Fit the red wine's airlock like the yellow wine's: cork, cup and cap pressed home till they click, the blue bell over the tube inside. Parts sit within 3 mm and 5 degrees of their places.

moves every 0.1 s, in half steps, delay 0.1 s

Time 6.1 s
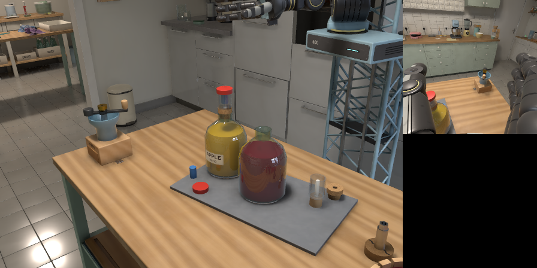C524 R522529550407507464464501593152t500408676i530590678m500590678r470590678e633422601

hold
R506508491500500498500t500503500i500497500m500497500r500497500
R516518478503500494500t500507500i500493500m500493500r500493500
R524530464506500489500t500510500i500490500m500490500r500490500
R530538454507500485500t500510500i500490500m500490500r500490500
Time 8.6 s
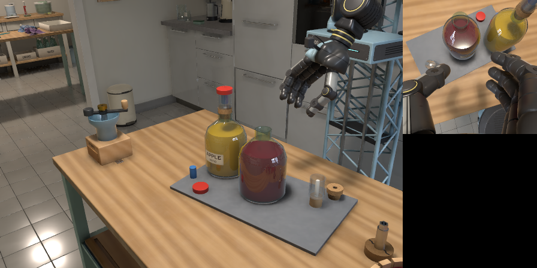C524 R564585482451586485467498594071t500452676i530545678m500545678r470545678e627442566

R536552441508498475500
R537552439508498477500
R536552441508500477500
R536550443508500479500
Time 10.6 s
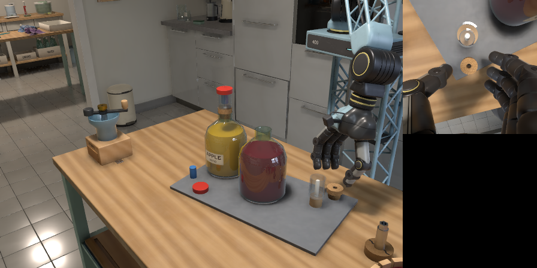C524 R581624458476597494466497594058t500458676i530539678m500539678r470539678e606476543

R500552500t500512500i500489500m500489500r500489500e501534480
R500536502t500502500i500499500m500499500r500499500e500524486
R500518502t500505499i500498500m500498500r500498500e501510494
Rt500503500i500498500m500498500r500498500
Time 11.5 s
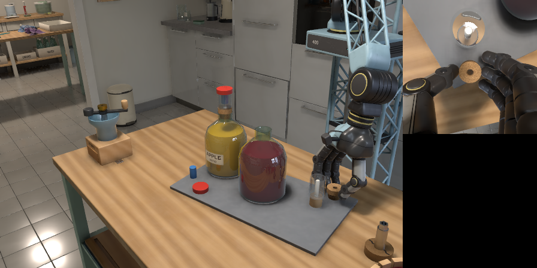C524 R581633458476597494466498594039t500469676i530529678m500531678r470529678e606481540

R500482502500496500500
R500462500500492500500
R498436500500488498500
R494418501500486498500
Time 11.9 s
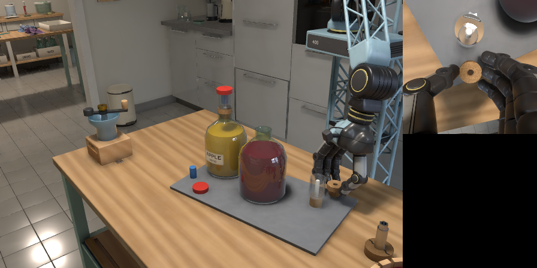C524 R581627458477597493462498593038t500470676i530528678m500531678r470528678e604476543

R481406507500480498500e480442547
R469404513500476498500
R452410518500476498500
R437418524500474498500
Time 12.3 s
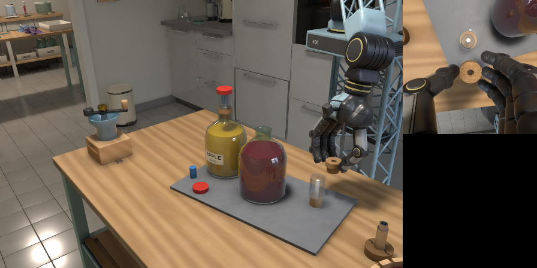C524 R576608460478597489448498586038t500470676i530527678m500531678r470527678e599464555

R429424527500474498500
R424426528500474498500e450470567
R424428528500474498500e455472565
R424428528500474500500
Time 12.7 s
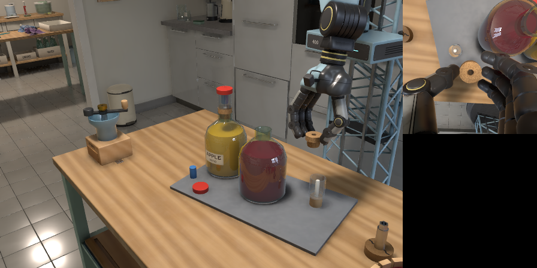C524 R561592465481597486433498574038t500470676i530527678m500531678r470527678e588457569

R425426526498474500500
R426432528498476500500
R426452528500480500500
R431476525500484500500
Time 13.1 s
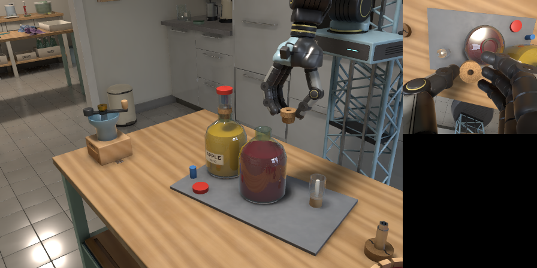C524 R545577471483597482421498561038t500470676i530527678m500531678r470527678e579453582

R455508515500490500500
R479530507e486514498
R498526502e497508491
R502512500500500500500e501502496
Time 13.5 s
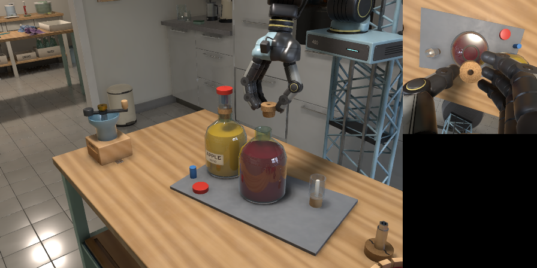C524 R537579474484597481417497555038t500470676i530527678m500531678r470527678e575456584

hold
hold
R490502486
R480506474502500500500
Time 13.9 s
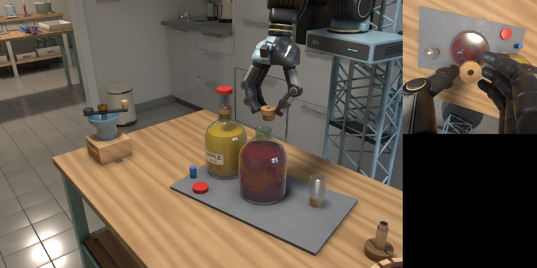C524 R537580474484597481417497555038t500470676i530527678m500531678r470527678e574457583

R476514472
R482516477
R492514488
R498514498
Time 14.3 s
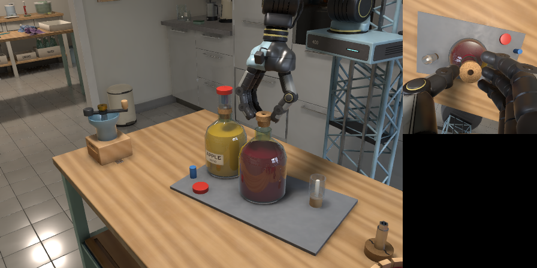C524 R533582469485597482417497555038t500470676i530527678m500531678r470527678e572462579

R500518500
R500522500
R500522500
R500516502
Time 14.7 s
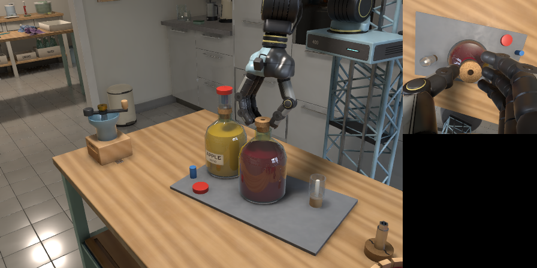C524 R533587469484597482417497555038t500470676i530527678m500531678r470527678e571464578

R500508502
hold
hold
hold
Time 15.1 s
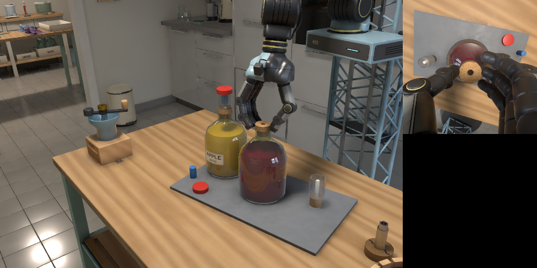C524 R533588469484597482417497555038t500470676i530527678m500531678r470527678e571464577

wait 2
Rt500501500m500499500
Rt500499500m500501500
Ri500501500r500501500
Rt500499500i500502500m500501500r500502500
Rt500499500m500502500
Rt500497500i500504500m500504500r500504500
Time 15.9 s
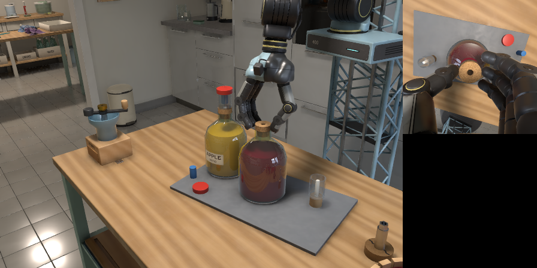C524 R533588469484597482417497555041t500468676i530529678m500532678r470529678e571464577

Rt500496500m500502500
hold
Rt500498500i500502500m500499500r500502500
R500498500
R500486500
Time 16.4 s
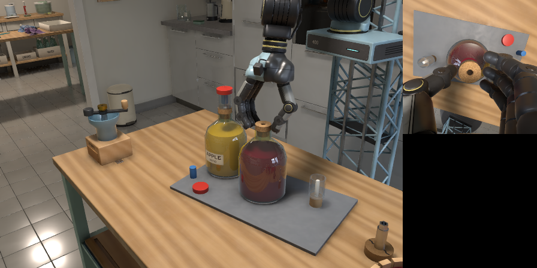C524 R533588469484597482417497555047t500464676i530532678m500534678r470532678e571464577

R502476502500502500500t500502500i500498500m500498500r500498500e512486502
R502478502t500505500i500495500m500495500r500495500
Rm500495500
R498498500t500505500i500495500m500495500r500495500
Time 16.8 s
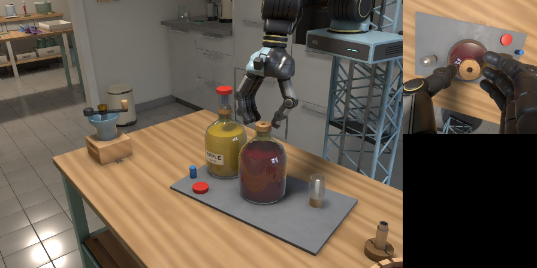C524 R533584469484597482417497556041t500467676i530530678m500531678r470530678e572462578

Rt500505500i500495500m500495500r500495500
Rt500502500i500500501m500499500r500500501
Rt500503499i500499500m500498500r500499500
R498502502t500501500i500499500r500499500
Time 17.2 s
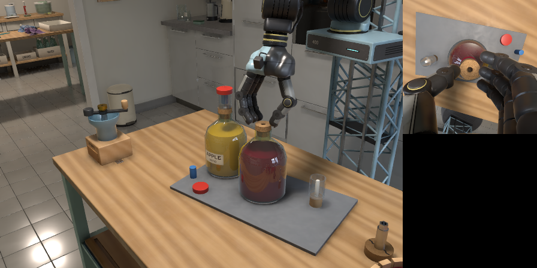C524 R533585469484597482417497556032t500471676i530526678m500527678r470526678e572462578

R500504502t500501500
R500510500t500503499i500497499m500498499r500497499
R500514500t500504499
R500518500t500501500i500499500m500499500r500499500
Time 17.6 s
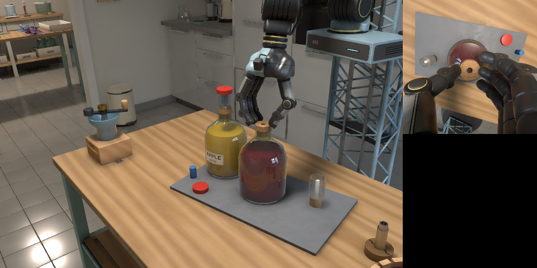C524 R533586469484597482417497556030t500473675i530524678m500526677r470524678e572463578

R500522502t500502500i500499500m500498500r500499500
R500526502
R500526502t500504499
hold
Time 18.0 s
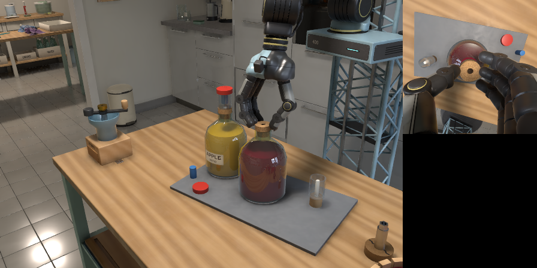C524 R533589469484597482417497556037t500470676i530523678m500530678r470523678e572464577

hold
hold
Rt500505499m500492499
hold
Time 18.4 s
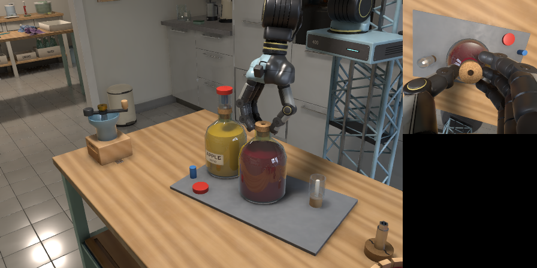C524 R533590469484597482417497556036t500470676i530523678m500530679r470523678e571465577

R498504502
R498508500500502500500
R500508500
R500508502
R500508502
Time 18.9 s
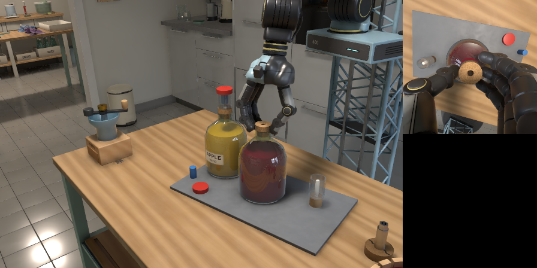C524 R533590469484597482418497557036t500470676i530523678m500529679r470523678e571465576

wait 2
R500504500t500502499m500497499
R500500500t500499500m500499500
Ri500501500m500501500r500501500
hold
Rt500499500i500502500m500501500r500502500
Ri500502500m500501500r500502500
Rt500495500i500506500m500505500r500506500
Rt500492500i500509500m500506499r500509500
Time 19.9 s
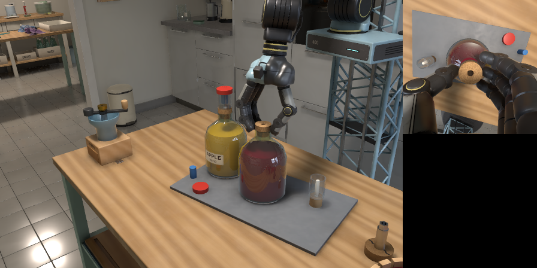C524 R533590469484597482418497557042t500467676i530526678m500532679r470526678e571465576

Ri500508500m500504499r500508500
Rt500497499m500500499
Rt500501500
R500498500i500501500r500501500
R500492500
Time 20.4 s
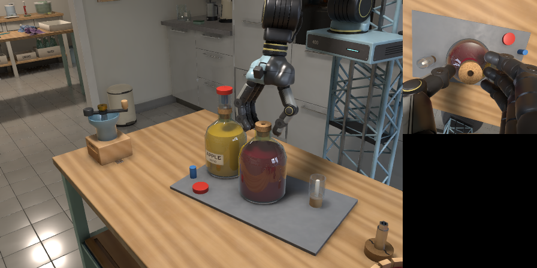C524 R533590469484597482418497557050t500462676i530534678m500535678r470534678e571465576

R500484500
R500474500
R500470502502502502500t500502500i500499500m500498500r500499500
R500476502t500506500i500495500m500495500r500495500
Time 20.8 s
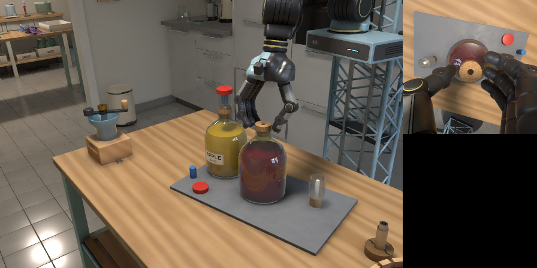C524 R533586469484597482418497557049t500463676i530534678m500535678r470534678e572463578

R500484500m500492500
Rt500506500i500495500m500495500r500495500
Rt500506500i500496500m500495500r500496500
Ri500496500m500496500r500496500
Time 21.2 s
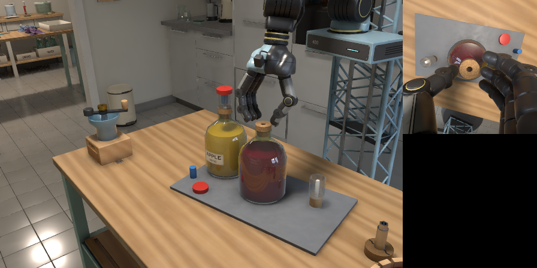C524 R533583469483597483418496558036t500469676i530529678m500528678r470529678e573462578

Rt500505500i500496500m500495500r500496500
Rt500505500i500496500m500495500r500496500
Rt500505500i500496500m500495500r500496500
Rt500503500i500496500r500496500
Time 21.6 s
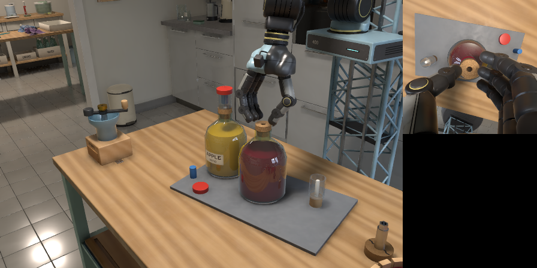C524 R533584469483597483418496558025t500475676i530524678m500523678r470524678e573462578

Rt500503499i500499500m500499500r500499500
Rt500501500m500499500
Ri500499500r500499500
R500502500i500498500r500498500
R500508500
R500514500
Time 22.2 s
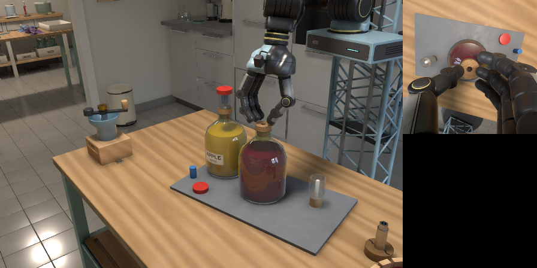C524 R533584469483597483418496558020t500478676i530521678m500520678r470521678e573462578

R502518500
R502524500m500501501e502508490
R500528500e500510490
R502532500e495512491
